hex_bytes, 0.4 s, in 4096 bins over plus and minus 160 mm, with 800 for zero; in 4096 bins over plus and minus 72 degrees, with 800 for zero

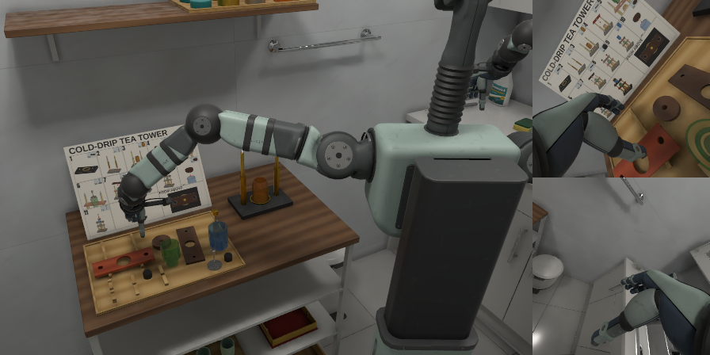R 610 451 1178, 0 100 0, 1 0 100, 81, tips 13 -10 103, 18 89 104, 3 90 105, -11 90 102. L -364 762 982, -1 100 -1, 43 0 -90, 67, tips 13 1 104, 20 -79 105, 5 -79 105, -8 -34 55. Base. Camera 879, 0 52 85, 100 0 0

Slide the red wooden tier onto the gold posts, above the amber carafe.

8008008008008008000008008008008008008008008008008008008005CB8AD9FA8057FD803290800800800800800800800800800800800800800800800
